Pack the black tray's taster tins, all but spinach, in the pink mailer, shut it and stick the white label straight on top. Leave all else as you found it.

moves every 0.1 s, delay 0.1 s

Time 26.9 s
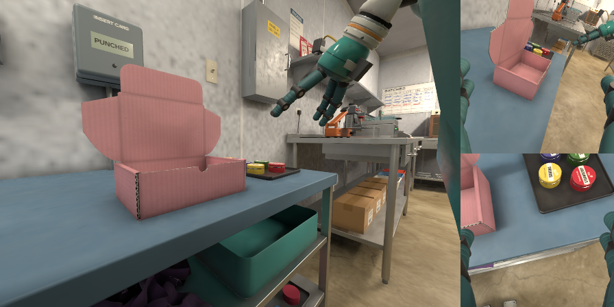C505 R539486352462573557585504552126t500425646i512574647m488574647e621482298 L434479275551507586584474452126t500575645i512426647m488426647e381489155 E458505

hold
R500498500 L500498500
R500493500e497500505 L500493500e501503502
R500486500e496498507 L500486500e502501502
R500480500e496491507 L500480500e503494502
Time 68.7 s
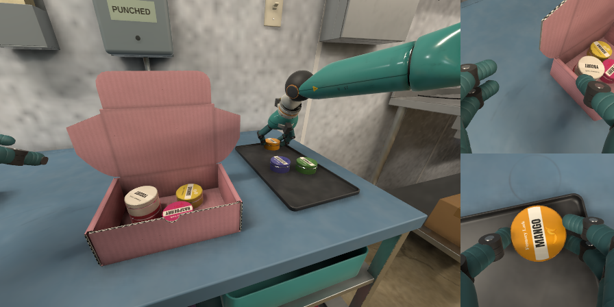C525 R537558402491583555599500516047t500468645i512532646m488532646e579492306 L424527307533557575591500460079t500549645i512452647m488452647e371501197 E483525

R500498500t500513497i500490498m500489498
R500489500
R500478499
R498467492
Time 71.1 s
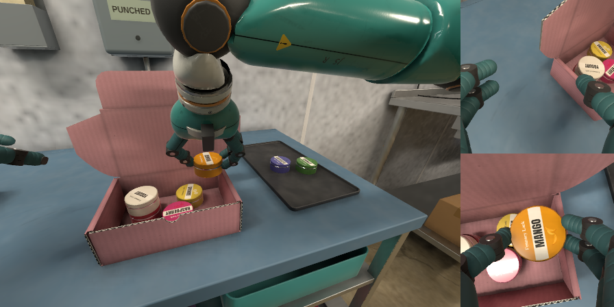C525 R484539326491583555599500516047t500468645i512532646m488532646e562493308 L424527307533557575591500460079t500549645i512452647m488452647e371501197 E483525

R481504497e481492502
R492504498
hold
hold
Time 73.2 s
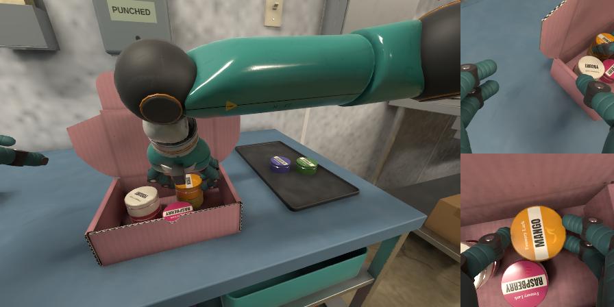C525 R478551328491583555599500516050t500466645i512533646m488533647e557497307 L424527307533557575591500460079t500549645i512452647m488452647e371501197 E483525

R501479501t500496500i500504500m500504500
R507471501500498500500t500488500i500512500m500512500
R515467501500496500500t500487500i500513500m500513500
R530478501500492500500
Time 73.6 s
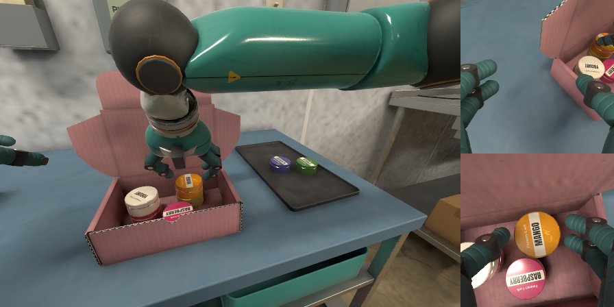C525 R481540329489583555598500519069t500456645i512542646m488543647e561490309 L424527307533557575591500459079t500549645i512452647m488452647e371501197 E483525

R544493502500488500500
R551501503500485500500t500498500
R550501506500485500500
R548502513499485500500t500499500
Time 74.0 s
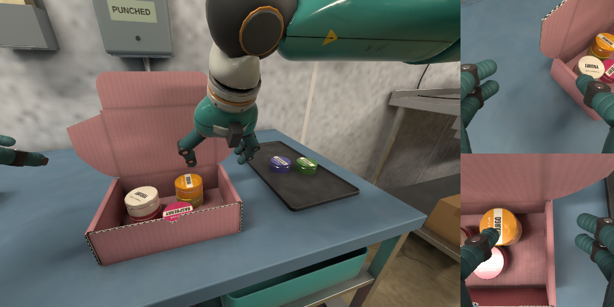C525 R498538330480583553593500536079t500452645i512547646m488548647e588484305 L424527307533557575591500459079t500549645i512452647m488452647e371501197 E483525

R545503520499485500500
R540504529499485500500
R535503535500485500500
R533502540500485500500
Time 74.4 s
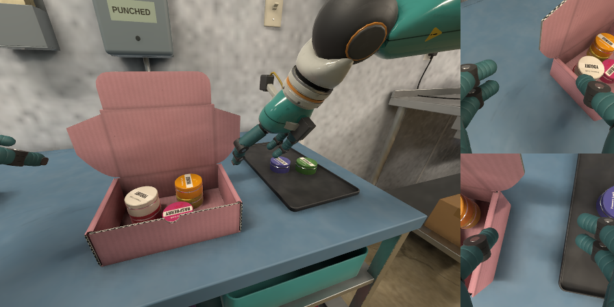C525 R519539342467583545581500559079t500451645i512547646m488548647e608476296 L424527307533557575591500459079t500549645i512452647m488452647e371501197 E483525

R531503541500485500500
R529504540500485500500
R528506537500485500500
R522511530501486500500
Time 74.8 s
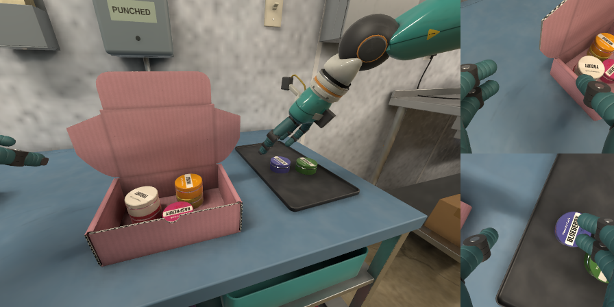C525 R530541357459583537568500573079t500451645i512547646m488548646e612472293 L424527307533557575591500460079t500549645i512452647m488452647e371501197 E483525

R515516521501488500500
R507515510500491500500
R503511503500495500500
R501507500500497500500
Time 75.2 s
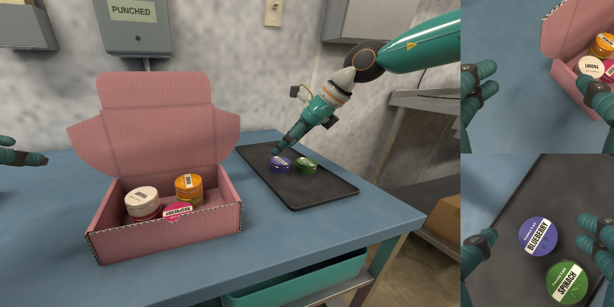C525 R536547365454583531556500583079t500451645i512547646m488548646e611476294 L424527307533557575591500460079t500549645i512452647m488452647e371501197 E483525

hold
hold
R499507499t500504500i500495500m500496500
R499514498t500512500i500487500m500488500e498503501
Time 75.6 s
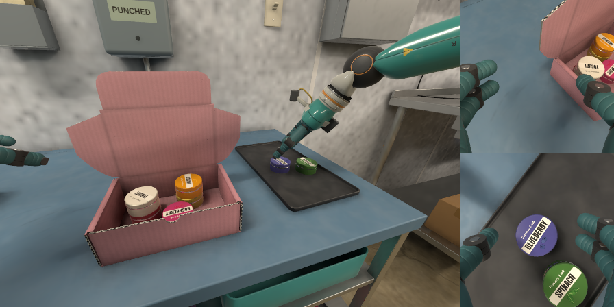C525 R536548365453583530554500584079t500451645i512547646m488548646e611477294 L424527307533557575591500460079t500549645i512452647m488452647e371501197 E483525

R499519498m500488500
R499519500t500510500i500488500m500488500
R500517500t500501500i500499500m500499500
R501511500t500504500i500497500m500497500
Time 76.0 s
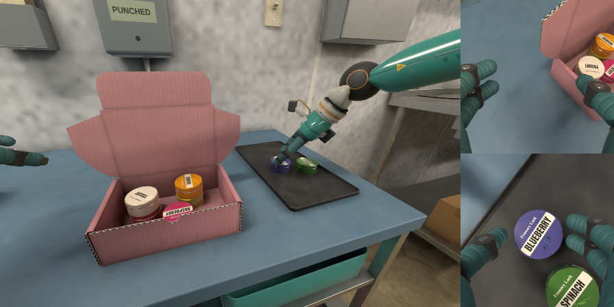C525 R536556364453583530554500584055t500463645i512534646m488535647e609480295 L424527307533557575591500460079t500549645i512452647m488452647e371501197 E483525

R500505500i500497500m500497500
R500502500t500505500i500495500m500495500
Rt500505500m500495500
R500500500t500505499m500497499
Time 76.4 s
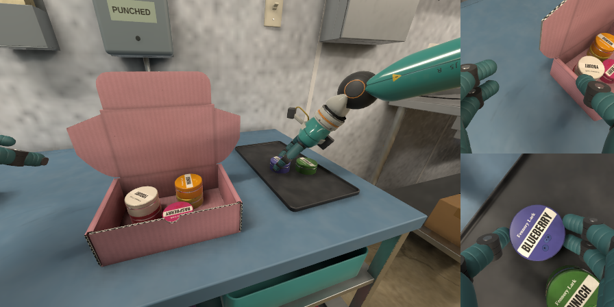C525 R536558364453583530554500584049t500466646i512532647m488532647e609481295 L424527307533557575591500460079t500549645i512452647m488452647e371501197 E483525

Rt500510498i500494499m500494499
R500498500t500513497i500490498m500491498
R500489500
R499478499t500513497i500488498m500489498
R497467495500502500500
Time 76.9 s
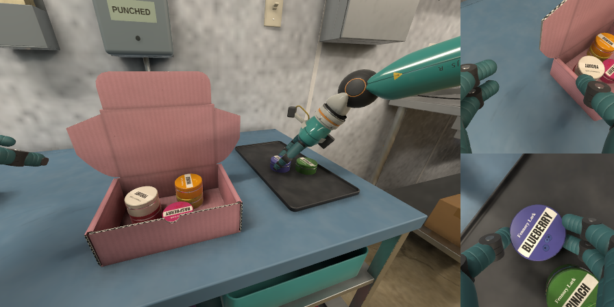C525 R536555364453583530554500584047t500468645i512532646m488532646e610479294 L424527307533557575591500460079t500549645i512452647m488452647e371501197 E483525

R494462488500503500500
R487469474500505500500i500489498
R481482462500508500500
R477492457500509500500
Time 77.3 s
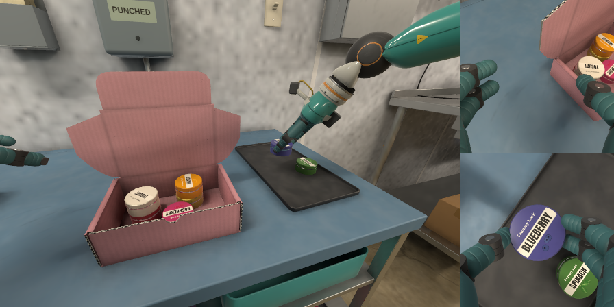C525 R532541356455583533559500580047t500467645i512531646m488532646e614470292 L424527307533557575591500459079t500549645i512452647m488452647e371501197 E483525

R473495457499510500500
R470497459499510500500
R467497461500510500500
R464497464500511500500
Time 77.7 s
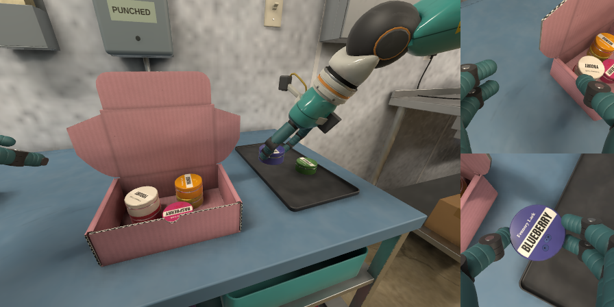C525 R518539336461583540572499570047t500467645i512531646m488531646e611474294 L424527307533557575591500460079t500549645i512452647m488452647e371501197 E483525

R462497467500511500500e466519522
R459498471500510500500e457520524
R456499474500510500500e449522523
R454499477500510500500e441522520
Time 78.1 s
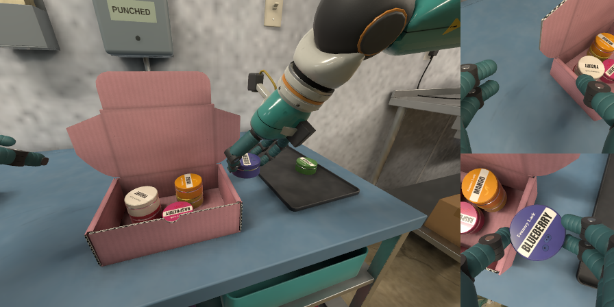C525 R502538324467583545581500559047t500467645i512531646m488531646e592483304 L424527307533557575591500460079t500549645i512452647m488452647e371501197 E483525

R454500482500510500500e438518516
R456502485500509500500
R462502488500508500500
R472503491500506500500
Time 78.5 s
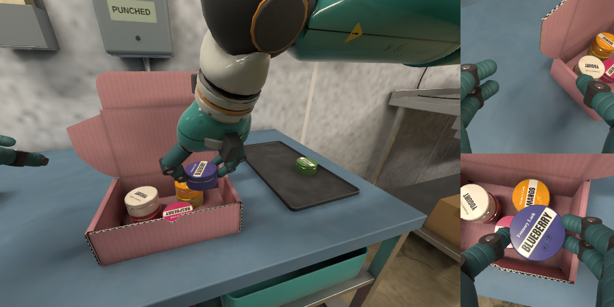C525 R483538316474583550588500547047t500467645i512531646m488531646e567490309 L424527307533557575591500460079t500549645i512452647m488452647e371501197 E483525

R483504494500503500500
R492503497500501500500
hold
hold
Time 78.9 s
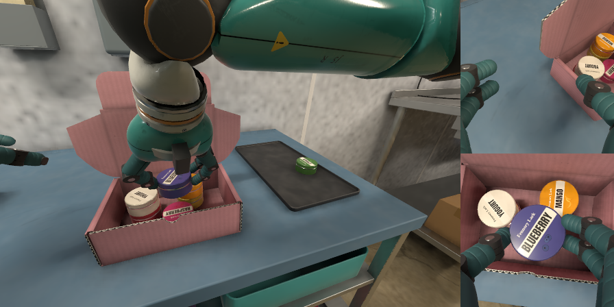C525 R476540314476583551591500542047t500467645i512531646m488531646e560492309 L424527307533557575591500460079t500549645i512452647m488452647e371501197 E483525

hold
hold
R500510500
R500519500
R500523500
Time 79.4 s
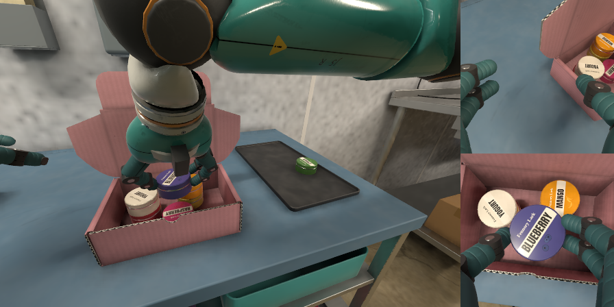C525 R476543314477583551590500543047t500467645i512531646m488532646e561494308 L424527307533557575591500460079t500549645i512452647m488452647e371501197 E483525

R500521500
R500518499
R500511499
R500505500
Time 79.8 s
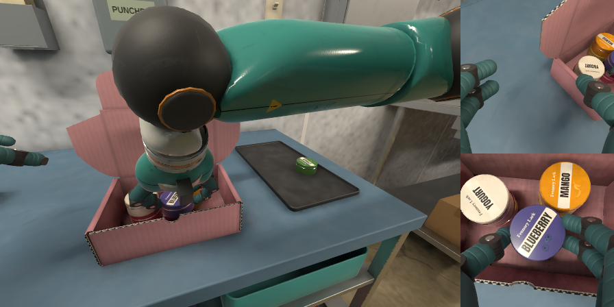C525 R476551314476583551590500543047t500467645i512531646m488532646e561498307 L424527307533557575591500460079t500549645i512452647m488452647e371501197 E483525

hold
R500501500
hold
Rt500510498i500492498m500492499 Lt500495500i500504500m500504500
Rt500503500i500497500m500497500 Lt500494500i500506500m500506500
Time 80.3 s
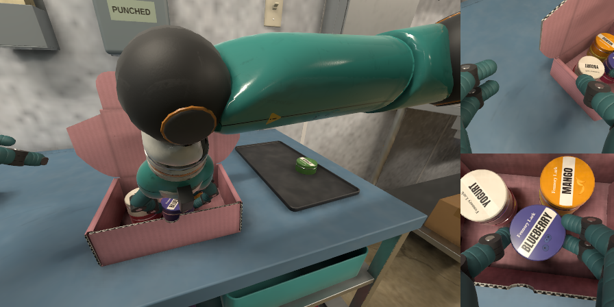C525 R476552314476583551590500543047t500467645i512531646m488532646e561498307 L424527307533557575591500460079t500549645i512452647m488452647e371501197 E483525

R500501500t500499500i500501500m500501500 Lt500490500i500507500m500507500
R500500500t500498500i500502500m500502500 Lt500499500i500503500m500503500
R500498500t500497500i500503500m500503500 Lt500496500i500505500m500505500
R500488500t500496500i500504500m500504500 Lt500495500i500504500m500504500
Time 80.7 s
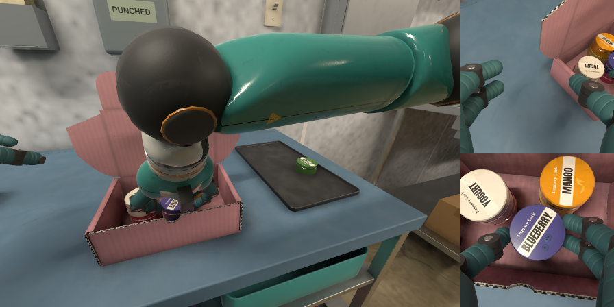C525 R476552314476583551590500543051t500465645i512533647m488533647e561498307 L424527307533557575591500460066t500542645i512458647m488458647e371501197 E483525

R501477501t500495500i500505500m500505500 Lt500481497i500514498m500514498
R507468504501498501500 Lt500496500i500503500m500503500
R514463507502495503500i500503500 Lt500503500
R529472514505490505500 Li500496501m500496501
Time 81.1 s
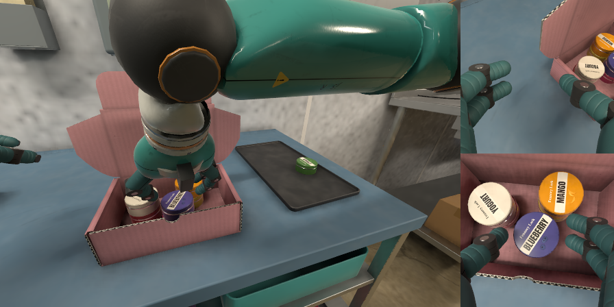C525 R478541315474582551589500545060t500461645i512538647m488538647e566491309 L424527307533557575591500459047t500531644i512466646m488466646e371501197 E483525

R541483520507485507500m500501500 Lt500505501
R547489524508482507500
R547490525509482508500
R546491526509482508500
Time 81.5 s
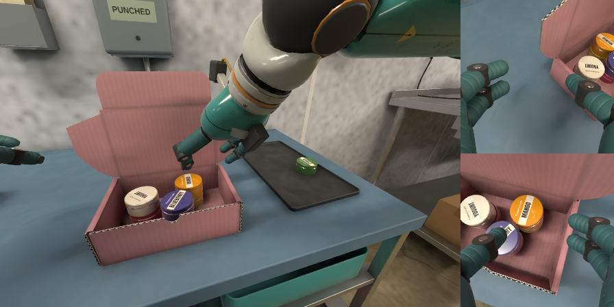C525 R495533324455573552577502564061t500460645i512539647m488539647e600481301 L424527307533557575591500459057t500538646i512464647m488464647e371501197 E483525

R544492526508483508500e559465462
R538492524507485507500
R531494519506487506500
R521496514504491504500
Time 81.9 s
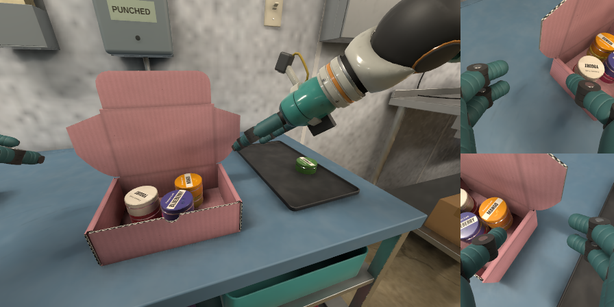C525 R513529335436561546559501581062t500460645i512539647m488539647e620468287 L424527307533557575591500459057t500538646i512464647m488464647e371500197 E483525

R513497509502495503500
R505498504501498502500
R502500501
hold
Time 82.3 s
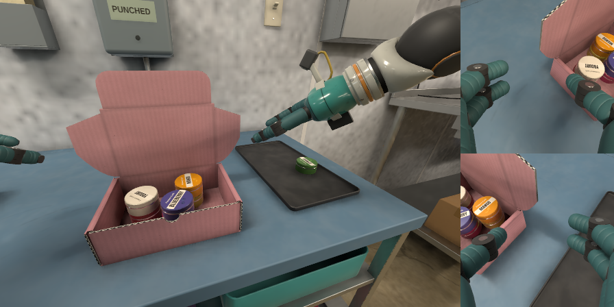C525 R518528338431557544553500585062t500460645i512539647m488539647e622465284 L424527307533557575591500460057t500538646i512464647m488464647e371500197 E483525

hold
E502500
E519499
E548498
E580496
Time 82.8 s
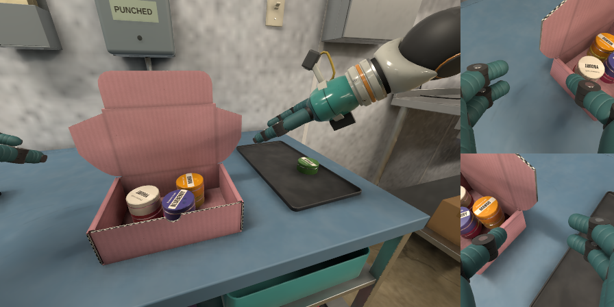C525 R523528337433557546557500582062t500460645i512539647m488539647e624465279 L427527310536557573590500456057t500538646i512464647m488464647e370501202 E485525

E601495
E603495
E583496
hold
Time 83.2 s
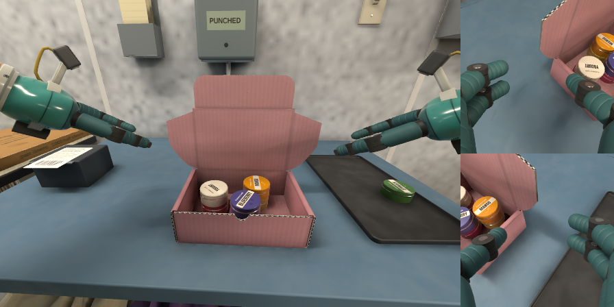C524 R568528316460557571587500549062t500460645i512539647m488539647e633466219 L470527333565557550561500421057t500538646i512464647m488464647e372501261 E511524

hold
hold
hold
hold
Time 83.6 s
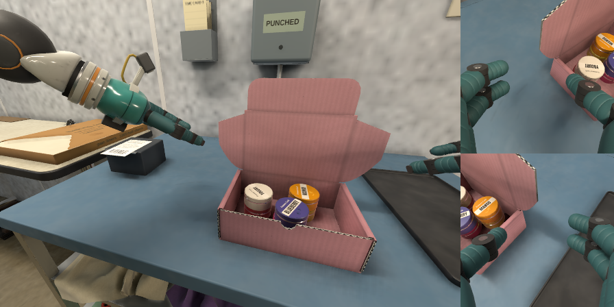C523 R574528310465557574591500542062t500460645i512539647m488539647e632466209 L478528335569557545555500416057t500538646i512464647m488464647e375501271 E516523

hold
hold
R503500510t500506500i500494500m500494500 L503501510t500494500i500506500m500506500
R507500521t500512500i500488500m500488500 L507503520t500488500i500512500m500512500
R508501526500499500500t500512500i500488500m500488500 L509504526t500488500i500512500m500512500
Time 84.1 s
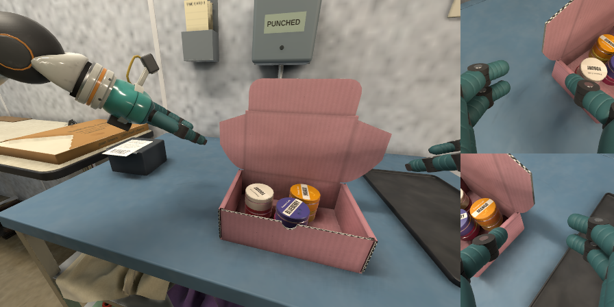C523 R576528314465557574591500542052t500465645i512534647m488534647e632466212 L480528340569557545555500416048t500534646i512468647m488468647e377502274 E516523

R508500527t500501500i500499500m500499500 L509504526t500491498i500507499m500507499
R508500526t500505499i500496499m500496499 L509503525t500497500i500503500m500503500
R506500524t500504500i500496500m500496500 L510502522t500492498i500506499m500506499
R501500518t500505499i500496499m500496499e494496517 L510501515t500483495i500513497m500513497
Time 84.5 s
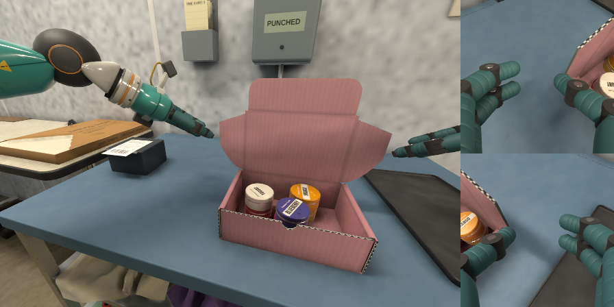C523 R579529326465557574590500543039t500472645i512528646m488528646e629463221 L484530351569557545555500416031t500525645i512476646m488476646e384504281 E516523

R495500511t500508498i500493499m500494499e496500511 L510500506t500496499i500503499m500503499
R492500504t500501500i500499500m500499500 L509500499t500506502i500496501m500496501
R492501499t500504500i500496500m500496500 L507501495i500493502m500493502
R493499495t500498502i500500501m500500501 L504499492
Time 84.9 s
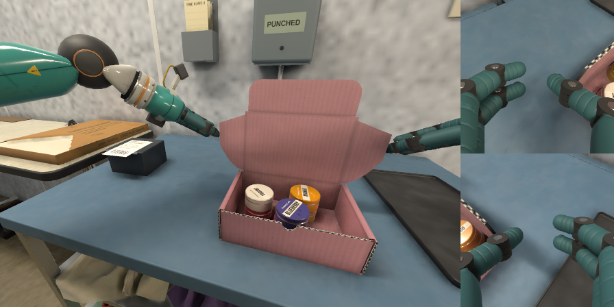C523 R576529328465557574590500543030t500476645i512524646m488524646e628465224 L488530351569557545555500416027t500522645i512478646m488478646e387506283 E516523

R494500491t500503500i500497500m500498500 L500500489
R492500489t500496501i500501500m500501500 L500500487
R490500488t500494501i500501500m500501500 L502500486t500504501
R485500488t500491502 L506500482t500506501
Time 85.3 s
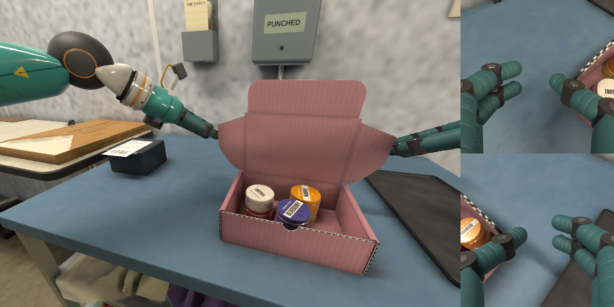C523 R574529324465558574590500543024t500482644i512523646m488523646e629467221 L487530347568557545555500417026t500520644i512477647m488477647e385506280 E516523

R479499487t500489502 L511500478t500508502
R473499490t500487503 L517499478t500512503
R474500494500499500500t500488503 L518501481t500512503
R480501499501495501500t500492502 L517501488500505499500t500509502
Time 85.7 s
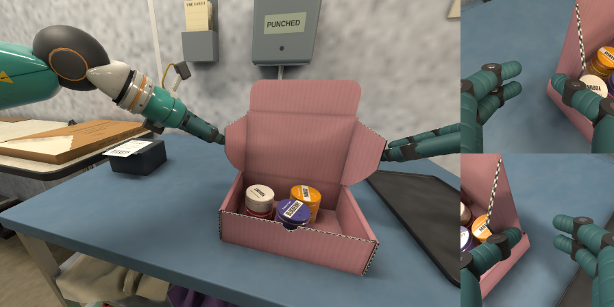C523 R565529319465557574590500543034t500473646i512523646m488524646e630472221 L493530338569557545555500416032t500526646i512476647m488476647e387510279 E516523

R485501502501491501500 L514501494501510499500
R492500503501490501500t500497501 L509500498501510499500
R496500503501491501500 L505500500500508498500t500502500
R497500502501492501500t500499500 L503500501500508498500
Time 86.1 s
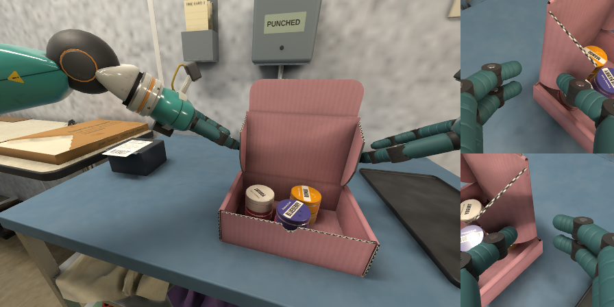C523 R560529320453555568582500557036t500471646i512524646m488524646e628468224 L497531336576555535542499409035t500528646i512476647m488476647e388508282 E516523

R498500502501493501500 L503500501501508499500t500501500
R496501503501493502500t500501500 L503500501501508499500t500501500
R497501503501492501500 L503500501500508499500t500501500
R500500505502491501500 L503500502500509498500t500500501
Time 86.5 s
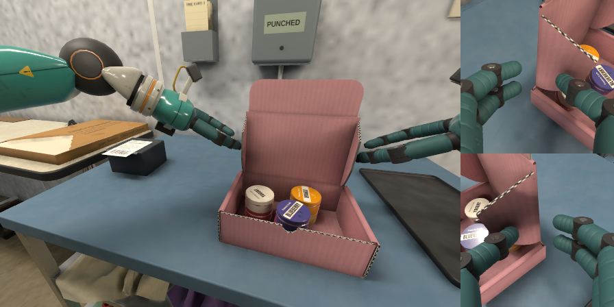C523 R559529321444553564575500566033t500473646i512524646m488524646e624456232 L498530337580554526530500405033t500527646i512476647m488476647e388505283 E516523

R502499506502489501500t500499500 L504500502500512498500t500500501
R499500506502486501500t500500501 L506501502500515498500
R497500506501484502500t500501500e482492524 L507501502501516497500t500501500
R495501507501482503500e485504523 L508501503501519496500t500501500
